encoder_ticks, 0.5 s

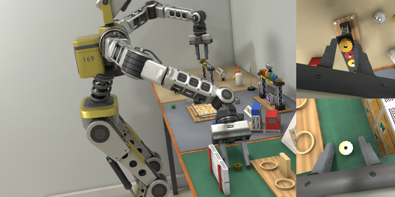R joints 77 81 -107 72 -130 65 107, 348 -720 17, -6 -68 -73, -100 8 0, 47. L joints 112 44 -117 93 -75 78 103, 482 232 140, 0 0 -100, 86 -52 0, 32. Torso joints 377. Base. Camera 73 -1685 542, 5 96 -29, 99 -9 -14
2925,2966,827,2866,565,2791,3266,47,3320,2544,713,3105,1200,2933,3215,32,377,0,0,2048

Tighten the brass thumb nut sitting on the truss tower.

2925,2966,827,2865,565,2791,3266,47,3336,2537,679,3108,1213,2908,3558,32,377,0,0,2048
